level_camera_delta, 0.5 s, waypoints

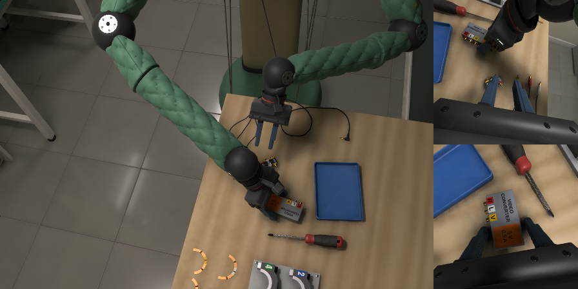R 60 1245 496, 45 87 -21, -42 0 -91, 72. L 29 1159 652, -22 78 -59, -96 -8 25, 28. Camera 1264, -8 87 49, 100 9 0

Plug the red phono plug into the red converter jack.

R499500499500500500461 L500500500
